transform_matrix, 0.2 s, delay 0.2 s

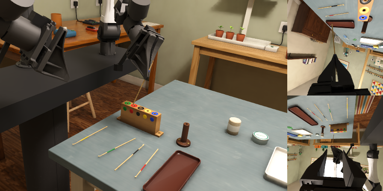R 282 -176 234, 32 79 -52, -92 39 3, 45. L 386 39 197, 75 -52 -40, 40 85 -35, 2. Camera 711 -583 453, -42 81 -41, 86 50 9
right matrix: -0.234 -0.918 0.320 0.282 -0.470 0.395 0.789 -0.176 -0.851 0.034 -0.524 0.234; gripper: 0.045
left matrix: -0.522 0.401 0.752 0.386 -0.104 0.846 -0.523 0.039 -0.846 -0.352 -0.400 0.197; gripper: 0.002

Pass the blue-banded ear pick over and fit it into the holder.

right matrix: -0.234 -0.918 0.321 0.282 -0.470 0.396 0.789 -0.176 -0.851 0.033 -0.524 0.234
left matrix: -0.367 0.528 0.766 0.400 0.092 0.840 -0.535 0.064 -0.926 -0.126 -0.357 0.194; gripper: 0.000
